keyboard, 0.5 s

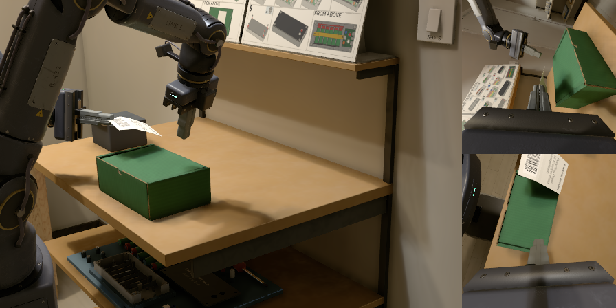R -105 351 1274, -22 93 31, 58 -13 81, 0. L -282 352 1393, 95 7 -31, -9 99 -7, 0. Base. Camera 1287, -1 30 95, 100 3 0

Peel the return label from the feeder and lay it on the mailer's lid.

L> d46 f16 s85 k1 j2
